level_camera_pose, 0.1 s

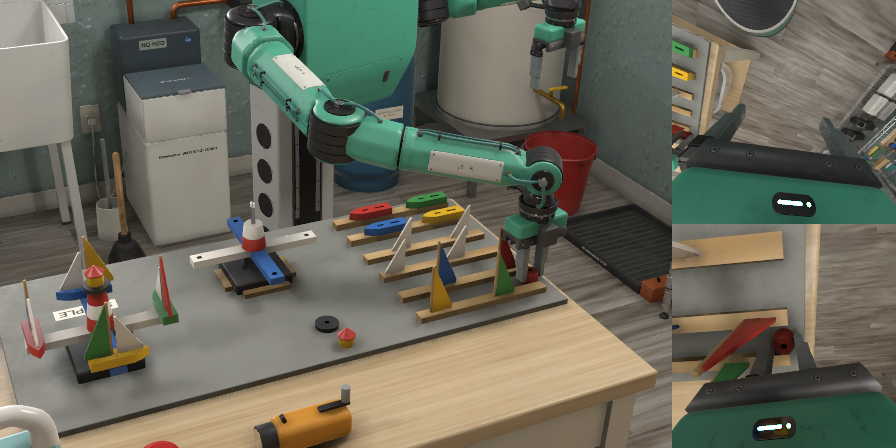R 369 961 1569, 0 100 1, 87 -1 50, 30. L 472 739 2002, 0 100 1, 78 -1 62, 110. Base. Camera 1833, 0 48 88, 100 -1 0
R592740642500600501587499550030 L618685750500600501578499562110 B500500500

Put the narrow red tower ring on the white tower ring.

R592740642500600501587499550020
